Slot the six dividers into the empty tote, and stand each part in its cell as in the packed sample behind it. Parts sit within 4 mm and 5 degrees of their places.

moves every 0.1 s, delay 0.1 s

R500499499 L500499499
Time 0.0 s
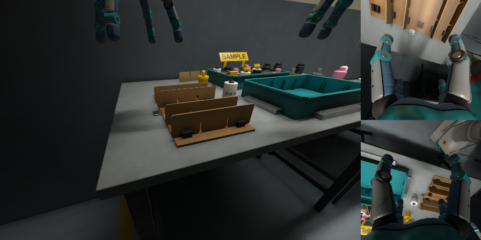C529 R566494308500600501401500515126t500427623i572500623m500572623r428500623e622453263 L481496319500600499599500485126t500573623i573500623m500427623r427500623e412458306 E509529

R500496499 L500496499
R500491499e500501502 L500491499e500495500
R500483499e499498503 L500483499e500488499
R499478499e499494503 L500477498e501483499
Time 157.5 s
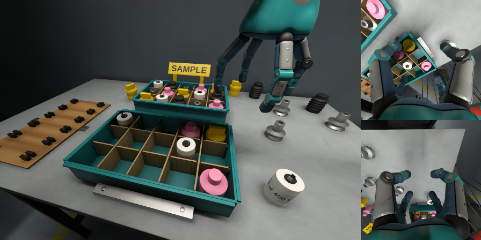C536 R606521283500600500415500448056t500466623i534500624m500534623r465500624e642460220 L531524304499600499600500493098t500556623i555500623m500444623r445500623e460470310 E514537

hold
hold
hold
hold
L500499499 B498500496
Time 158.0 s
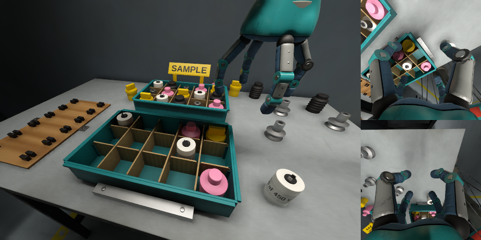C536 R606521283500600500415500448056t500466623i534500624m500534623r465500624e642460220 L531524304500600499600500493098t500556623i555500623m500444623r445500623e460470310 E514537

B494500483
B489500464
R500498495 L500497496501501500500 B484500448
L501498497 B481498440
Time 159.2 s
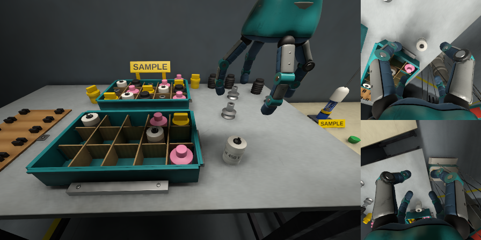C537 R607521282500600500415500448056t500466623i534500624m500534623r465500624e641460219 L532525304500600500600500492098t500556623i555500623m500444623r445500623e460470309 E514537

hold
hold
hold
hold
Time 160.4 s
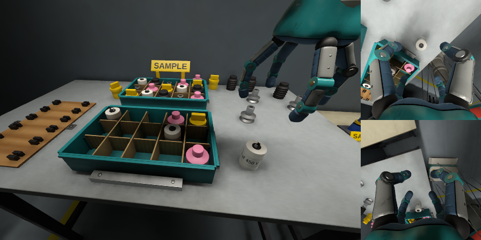C536 R615521262500600500406500465056t500466623i534500624m500534623r465500624e637460193 L545524297500600500596500473098t500556623i555500623m500444623r445500623e476470316 E525537

hold
R499499500 L499499500
hold
hold
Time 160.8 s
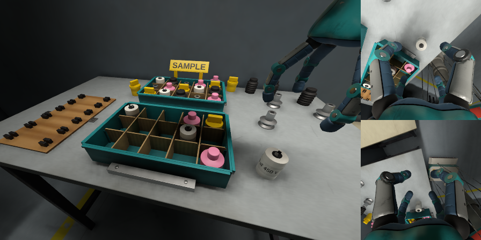C536 R616521255500600500405500470056t500466623i534500624m500534623r465500624e635460186 L549524294500600500595500468098t500556623i555500623m500444623r445500623e481470317 E529537

hold
L500511499
L501524498
L501534498
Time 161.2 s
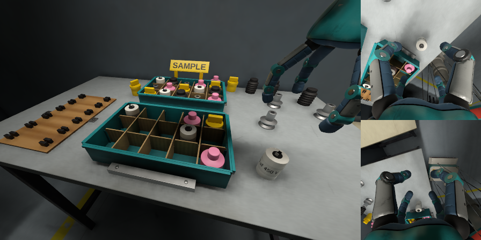C536 R616521255500600500405500470056t500466623i534500624m500534623r465500624e635460186 L549528294500600500595500468098t500556623i555500623m500444623r445500623e481473317 E529537

L501537498
L500532498
L500523499500500499500
L500514499
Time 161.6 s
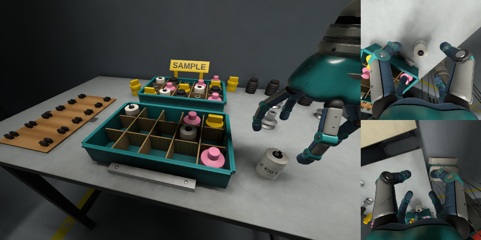C536 R616521255500600500405500470056t500466623i534500624m500534623r465500624e635460186 L549543294500600500595500468098t500556623i555500623m500444623r445500623e481480316 E529537

L500506499
hold
R500499498
hold
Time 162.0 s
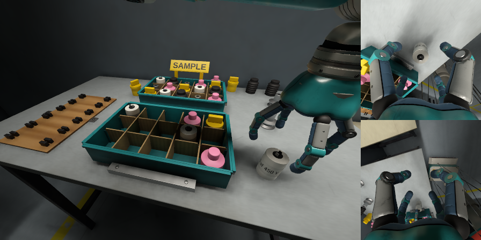C536 R617521255500600500405500470056t500466623i534500624m500534623r465500624e635460185 L550546294500600500595500468098t500556623i555500623m500444623r445500623e481482316 E529537

hold
hold
L499508499t500489500i492500500m500508500r508500500
L499517499t500485500i488500500m500512500r512500500
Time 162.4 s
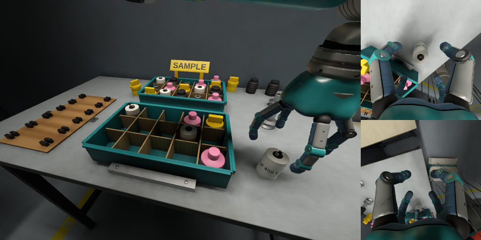C536 R617521255500600500405500470056t500466623i534500624m500534623r465500624e635460185 L550546294500600500595500468097t500555623i555500623m500444623r445500623e481482315 E529537

L499520499t500488500i488500500m500512500r512500500
L499517500t500495500i488500500m500512500r512500500
L499512499i488500500m500512500r512500500
L500507499t500496500i488500500m500512500r512500500
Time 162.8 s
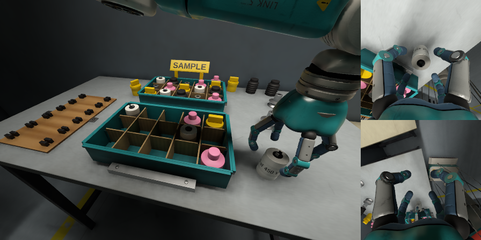C536 R617521255500600500405500470056t500466623i534500624m500534623r465500624e635460185 L549554294500600500595500468070t500542623i541500623m500459623r459500623e482486314 E529537

L500503499t500488500i488500500m500512500r512500500
Lt500488500i488500500m500512500r512500500
Lt500488500i489500500m500511500r511500500
Lt500489500i494500500m500506500r506500500
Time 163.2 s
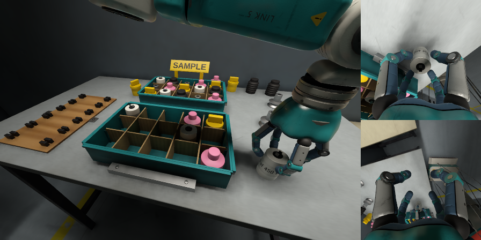C536 R617521255500600500405500470056t500466623i534500624m500534623r465500624e635460185 L549556294500600500595500468044t500530623i527500623m500473623r473500623e482487314 E529537

Lt500495500i500500499m500501500r501500500
Lt500497498i492500497m500507497r508500497
Lt500491496i482500493m500518493r518500493
Lt500485493i474500488m500526488r526500488
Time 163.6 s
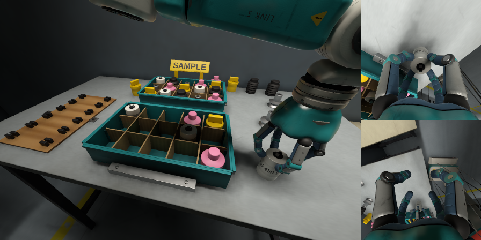C536 R617521255500600500405500470056t500466623i534500624m500534623r465500624e635460185 L549556294500600500595500468038t500526623i526500623m500475623r475500624e482487314 E529537

Lt500483492i473500487m500527487r527500486
L500497500m500526487
L500487500
L498474500
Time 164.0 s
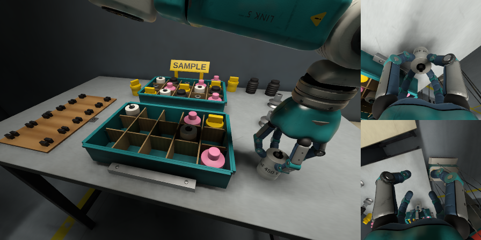C536 R617521255500600500405500470056t500466623i534500624m500534623r465500624e635460185 L549555294500600500595500468036t500525623i525500623m500476623r476500623e482486314 E529537

L490461500500501500500
R499498499 L480454501500503500500
L461462504500508500500
L443476507500514500500
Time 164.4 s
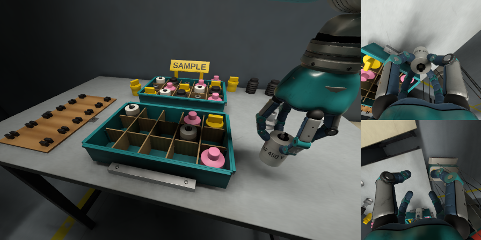C536 R617521255500600500405500470056t500466623i534500624m500534623r465500624e635460185 L543539295501600500594499465036t500525623i525500623m500476623r476500623e473477322 E529537

L433487508500517500500
L431493508500518501500
L432496508500518501500
L432497508500518501500
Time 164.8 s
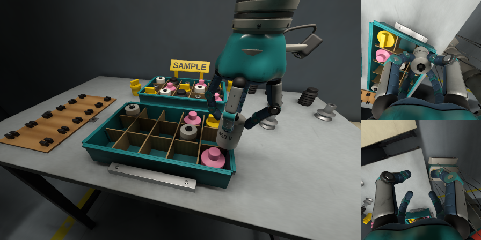C536 R617521255500600500405500470056t500466623i534500624m500534623r465500624e635460185 L515534298501600500582500443036t500525623i525500623m500476623r476500623e447473331 E529537

L432498508500518501500
L433499508500518501500
L439500507500516500500
L447502506500513500500
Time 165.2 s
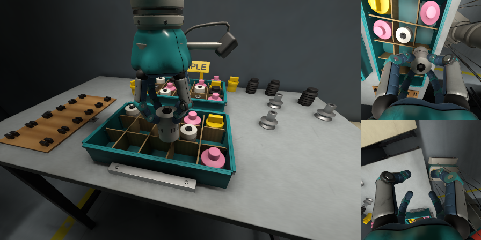C536 R617521255500600500405500470056t500466623i534500624m500534623r465500624e635460185 L487534302501600500564500423036t500525623i524500623m500476623r476500623e418469330 E529537

L460504504500509501500
L471506503500505501500
L484505502
L493504501
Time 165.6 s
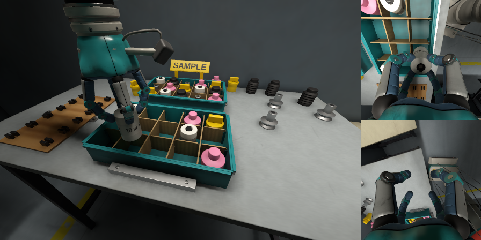C536 R617521255500600500405500470056t500466623i534500624m500534623r465500624e635460185 L471536303500600500555500416036t500525623i524500623m500476623r476500623e403468325 E529537

hold
hold
hold
hold
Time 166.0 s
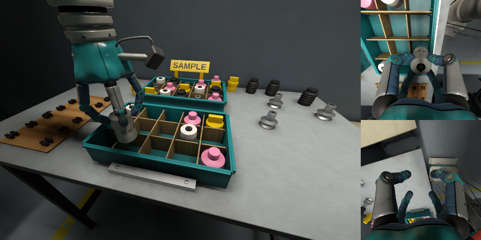C536 R617521255500600500405500470056t500466623i534500624m500534623r465500624e635460185 L470537304500600500555500416036t500525623i524500623m500476623r476500623e403468325 E529537

Li474499487r526499486
Li474499487r526499486
Li474499487r526499487
Li474499487r526499487
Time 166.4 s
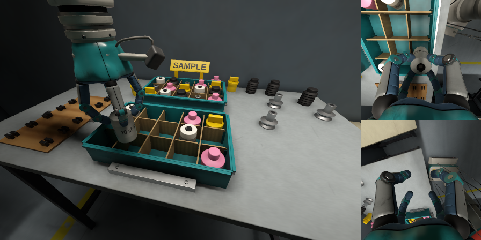C536 R617521255500600500405500470056t500466623i534500624m500534623r465500624e635460185 L470537304500600500555500416036t500525623i525500623m500476623r476500623e403468325 E529537

L500501500i474499487r526499487
L500511501i474499487r526499487
L500523501500499500500i474498487r526499487
L500531501i474498488r526498487
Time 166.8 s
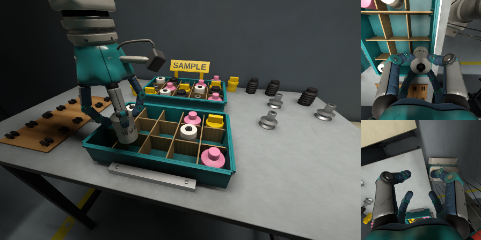C536 R617521255500600500405500470056t500466623i534500624m500534623r465500624e635460185 L470541304500600500555500416036t500525623i525500623m500476623r476500623e403472325 E529537

L499533500i474498488r526498487
L499525499i474498487r526498487
L499514499i474498487r526498487
L500506499i474498487r526498487
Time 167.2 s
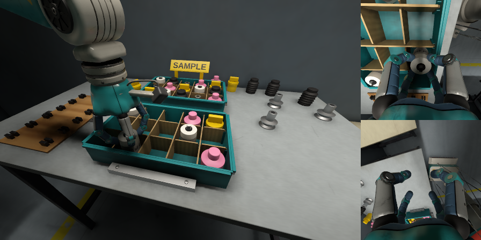C536 R617521255500600500405500470056t500466623i534500624m500534623r465500624e635460185 L470553304500600500555500417036t500525623i525500623m500476623r476500623e404479325 E529537

Li474498487r526498487
Li474498487r526498487
Li474498487r526498487
Lt500484493i474498487r526498487
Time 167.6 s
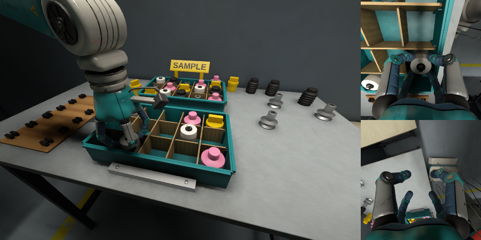C536 R617521255500600500405500470056t500466623i534500624m500534623r465500624e635460185 L470554304500600500555500417036t500525623i525500623m500476623r476500623e404480325 E529537

Li474498487r526498487
Li474498487r526498487
Li474498487r526498487
Lt500488495i480498491m500520491r520498491
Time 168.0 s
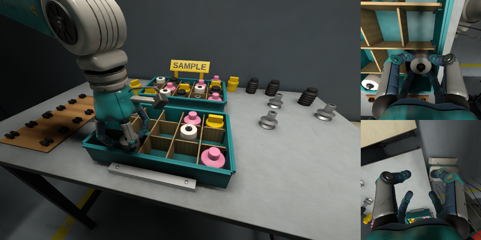C536 R617521255500600500405500470056t500466623i534500624m500534623r465500624e635460185 L470554304500600500555500417036t500525623i525500623m500476623r476500623e404480325 E529537

L500499500t500496499i493499498m500507498r507499498
Lt500501500i501500500m500499500r499500500
L500500500t500502500i502500500m500498500r498500500
Lt500503500i503500500m500497500r497500500
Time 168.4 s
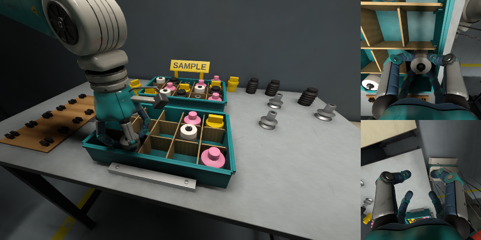C536 R617521255500600500405500470056t500466623i534500624m500534623r465500624e635460185 L470554304500600500555500417039t500527623i526500624m500474624r474500624e404480325 E529537

hold
L499499499
Li501500500m500498500r498500500
hold
L500497500t500503500i504500499m500496499r496500499
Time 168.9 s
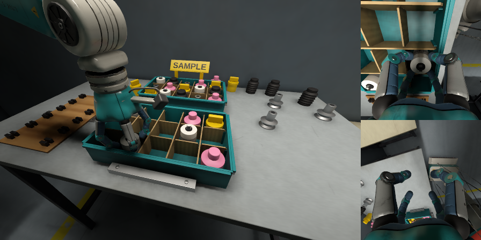C536 R617521255500600500405500470056t500466623i534500624m500534623r465500624e635460185 L470555304500600500555500417045t500529623i529500624m500471624r471500624e404480325 E529537

L500487501t500511500i512500499m500488499r487500499
L498476505500499500500t500517500i517500500m500483500r482500500
L494472521500495500500m500486500r486500500
L489474540500489500500e482471493
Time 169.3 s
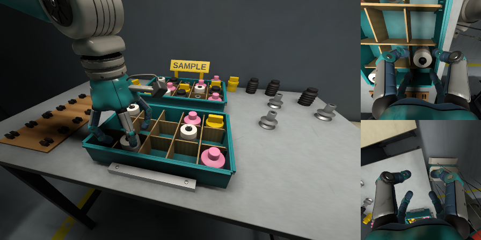C536 R617521255500600500405500470056t500466623i534500624m500534623r465500624e635460185 L469547309500600500558500419074t500544623i543500623m500457623r456500623e401474324 E529537

L486481554500482500500
L485489560500478500500
L484494562500476500500
L483498562500476500500
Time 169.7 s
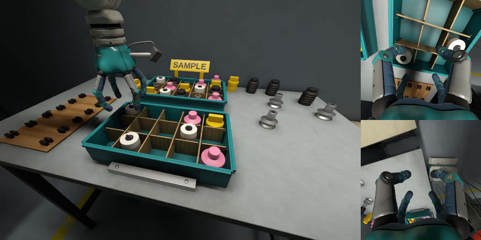C536 R617520255500600500405500470056t500466623i534500624m500534623r465500624e635459185 L463541333500600500580500440079t500546623i546500623m500454623r453500623e395466321 E529537

L483498563500476500500
L484499562500476500500
L484499562501476500500
L484499562501476500500
